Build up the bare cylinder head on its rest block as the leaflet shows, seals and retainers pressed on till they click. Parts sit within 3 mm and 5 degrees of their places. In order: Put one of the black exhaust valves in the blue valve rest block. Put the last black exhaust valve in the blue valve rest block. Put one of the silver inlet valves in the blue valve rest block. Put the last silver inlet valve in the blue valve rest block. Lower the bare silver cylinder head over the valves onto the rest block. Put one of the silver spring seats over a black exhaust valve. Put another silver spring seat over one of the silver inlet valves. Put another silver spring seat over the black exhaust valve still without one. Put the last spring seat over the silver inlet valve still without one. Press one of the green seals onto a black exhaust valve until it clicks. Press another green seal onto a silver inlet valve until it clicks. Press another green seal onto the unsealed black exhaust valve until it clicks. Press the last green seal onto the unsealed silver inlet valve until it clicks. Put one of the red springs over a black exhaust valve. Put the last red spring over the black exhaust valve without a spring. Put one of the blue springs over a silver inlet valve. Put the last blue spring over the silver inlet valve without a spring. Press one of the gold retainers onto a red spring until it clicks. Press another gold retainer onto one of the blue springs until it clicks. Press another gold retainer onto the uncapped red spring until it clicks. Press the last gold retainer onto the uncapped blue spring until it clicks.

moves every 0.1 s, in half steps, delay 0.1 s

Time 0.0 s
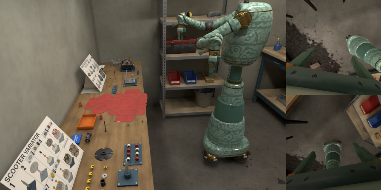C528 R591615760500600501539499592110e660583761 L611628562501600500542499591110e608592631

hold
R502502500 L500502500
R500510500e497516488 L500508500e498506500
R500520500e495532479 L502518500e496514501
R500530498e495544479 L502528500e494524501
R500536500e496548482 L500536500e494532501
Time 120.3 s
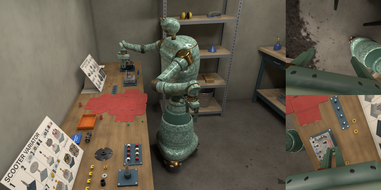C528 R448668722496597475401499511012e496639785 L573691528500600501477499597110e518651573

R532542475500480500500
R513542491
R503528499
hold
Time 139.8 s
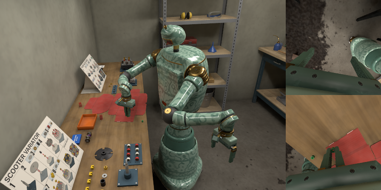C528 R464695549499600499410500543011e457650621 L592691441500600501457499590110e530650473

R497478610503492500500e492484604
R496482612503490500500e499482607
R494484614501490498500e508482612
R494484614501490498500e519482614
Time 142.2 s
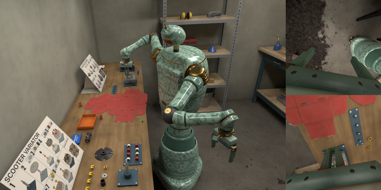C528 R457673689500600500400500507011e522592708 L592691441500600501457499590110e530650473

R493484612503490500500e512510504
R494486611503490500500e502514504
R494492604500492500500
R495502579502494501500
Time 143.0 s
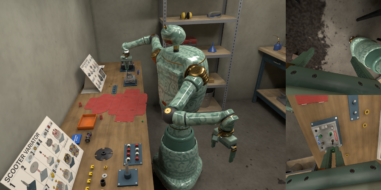C528 R455672725500600500400500497011e523597710 L592691441500600501457499590110e530651473

hold
R502512497
R502526494
R502534494
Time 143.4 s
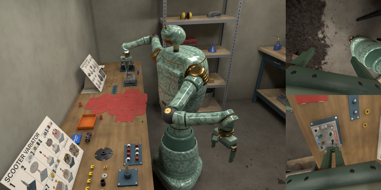C528 R455674724500600500400500497011e523598710 L592691441500600501457499590110e530651473

R501532496
R502528497
R501522498
R500514500
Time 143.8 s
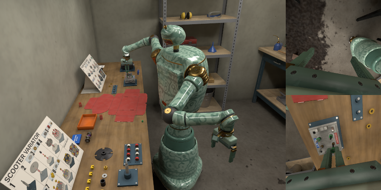C528 R456680724500600500400500497011e522600710 L592691441500600501457499590110e530651473

hold
hold
hold
R500516500
R500532500
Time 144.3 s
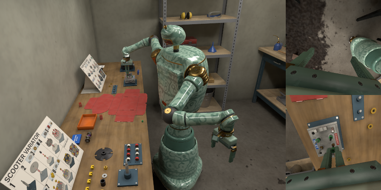C528 R455681724500600500400500497011e521600710 L592691441500600501457499590110e530651473

R500536500
R500532500
R502528501
R500522500
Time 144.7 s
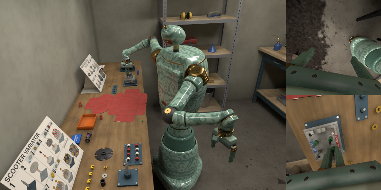C528 R455688724500600500400500497011e519602711 L592691441500600501457499590110e530650473

R500522500
hold
hold
R500514500
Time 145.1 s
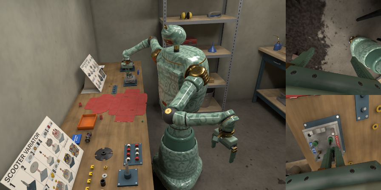C528 R455689724499600501400499497011e519602711 L593691440500600501457499590110e530651473

R500508500
R500500500
R500494500
R500492500e509504502
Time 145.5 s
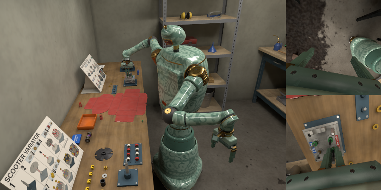C528 R455689724500600500400500497011e519602711 L592691441500600501457499590110e530651473

Re509504502
hold
hold
R500494500500500500510
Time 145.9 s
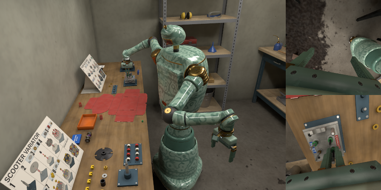C528 R455688724500600500400500497011e520603711 L592691441500600501457499590110e530650473

R500494500500500500508
hold
hold
hold
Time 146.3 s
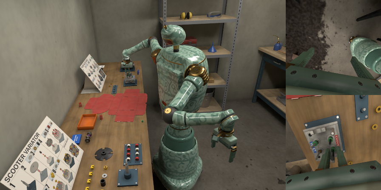C528 R455688724500600500400500497019e520603711 L592691441500600501457499590110e530650473

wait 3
R503478500
R503454500
R501424498
R499406492
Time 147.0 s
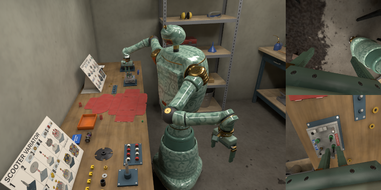C528 R456679724500600500400500497019e522599710 L592691441500600501457499590110e530651473

R497414465
R493436432499502502513
R491468406500504500500
R489494392498506499500
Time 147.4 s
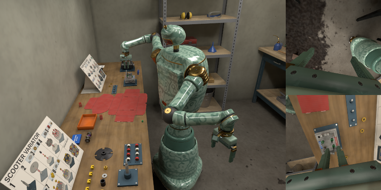C528 R454665712499600501400499498032e525592709 L592691441500600501457499590110e530651473

R487510385e474498498
R487516385497504500500
R488518386497504500500
R490520387498504499500
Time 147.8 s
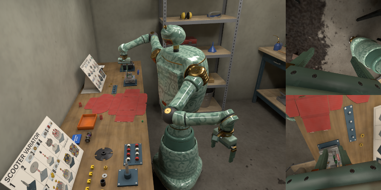C528 R451668688499600501400499501032e518592708 L592691441500600501457499590110e530651473

R488520386498504499500
R488520386498504499500
R490520387497504500500e429550494
R490520387497506500500
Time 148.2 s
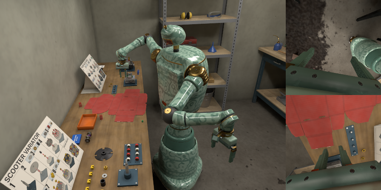C528 R449672665500600501400500504032e504598707 L592691441500600501457499590110e530651473

R492520388
R496522389498504499500
R506520389498506499500
R513520390500506500500
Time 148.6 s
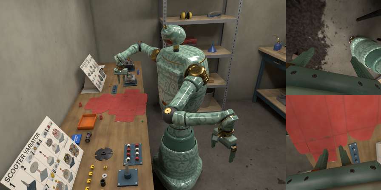C528 R447676644500600500400500507032e491611704 L592691441500600501457499590110e530651473

R525520391500506500500
R532520394
R541520396500504500500
R547520398498506499500
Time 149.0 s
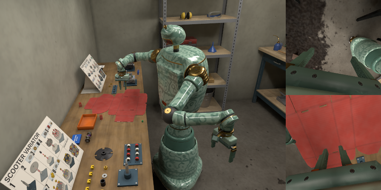C528 R454681619499600501401499511032e473635688 L592691441500600501457499590110e530651473

R552520399498506499500
R552520401
R552518401500504500500
R550518400500506500500
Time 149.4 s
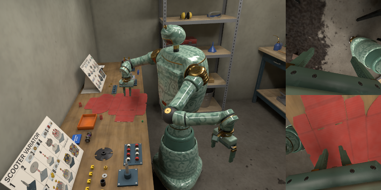C528 R463685600499600500401499513032e464643673 L592691441500600501457499590110e530651473

R550520400500506497500e469532389
R549520402500504497500e479532389
R551520403498504499500e488526390
R550518400499504502500e494520388
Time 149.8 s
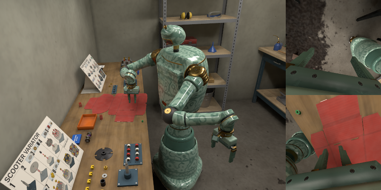C528 R474690576500600501401500517032e456650644 L592691441500600501457499590110e530651473

R550520400498506499500e506520389
R549520402498506499500e515520394
R549520402498504499500e524520395
R548520406498504499500e531520403
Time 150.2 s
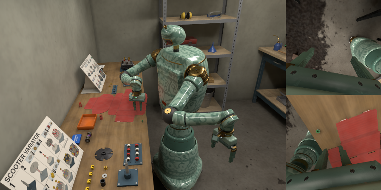C528 R485694555500600501402499520032e459653620 L592691441500600501457499590110e530651473

R537522428e532522431
R523524452
R511518478497502500500
hold
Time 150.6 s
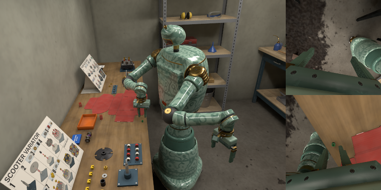C528 R491699544500600501402499522032e464657609 L592691441500600501457499590110e530651473

R499500502
hold
hold
hold
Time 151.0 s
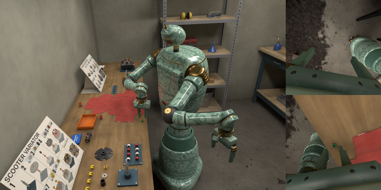C528 R490699544500600500403500522032e464657610 L592691441500600501457499590110e530651473

R499512502500500500496
R498524503
R498530503
R498528503
R499526502
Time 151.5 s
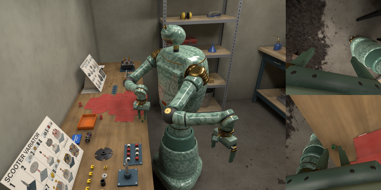C528 R490703544500600500403500522028e466660611 L592691441500600501457499590110e530651473

R500520500
R500512500
hold
hold
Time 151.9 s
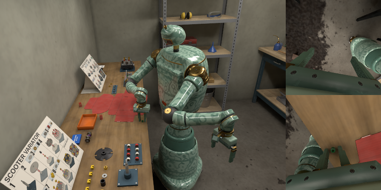C528 R490708544500600500403500522028e468663612 L592691441500600501457499590110e530651473

R502498501500500500472
hold
hold
hold
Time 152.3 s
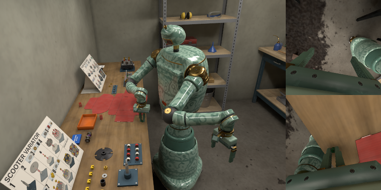C528 R490708545500600500403500522012e468663612 L592691441500600501457499590110e530651473

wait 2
R497482508e495494504
R494462518
R482450544500498500500
R470448573
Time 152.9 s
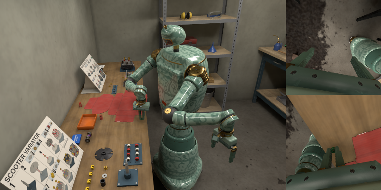C528 R489702547499600500402500522012e466661613 L592691441500600501457499590110e530650473

R464454591501496498500e462466584
R461462598501496498500e471472598
R460472600503496500500e482476604
R457478600502496501500e491476608
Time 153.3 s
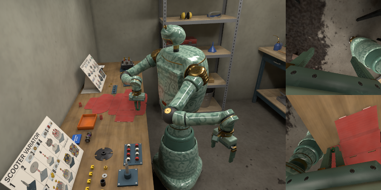C528 R481693565500600499402500519012e458654630 L592691441500600501457499590110e530651473

R456482605502494501500e502478614
R456484605e513478615
R456484605501496498500e525476617
R457484603501496498500e533472613
